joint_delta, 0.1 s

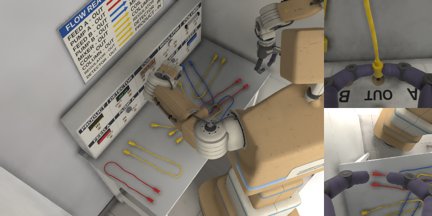R joints 113 -4 -126 85 -61 37 61, 364 -108 227, -19 -9 -98, -42 91 0, 22, tips 0 -20 130, 0 19 131. L joints 77 21 -123 61 -46 -19 80, 526 342 33, 36 24 -90, -56 83 0, 8, tips 0 12 129, 0 -12 130. Torso joints 662. Base. Camera -334 463 1390, 50 -8 -86, -30 -95 -9

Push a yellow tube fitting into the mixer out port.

R500500500500500500500499t500500500i500500500 L498496499473506517484492t500492495i500515491 B500500500
